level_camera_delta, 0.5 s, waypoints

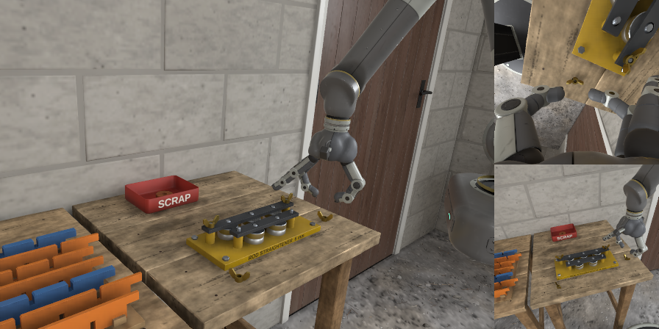R 225 371 945, -1 100 0, -89 0 46, 39, tips 0 -32 158, 30 123 159, 0 30 160, -30 125 157. Base. Camera 436, 2 30 95, 100 -7 0

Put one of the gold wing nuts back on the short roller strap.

R505514505500498499501t500500500i500502498m500499500r500500500 B500500500
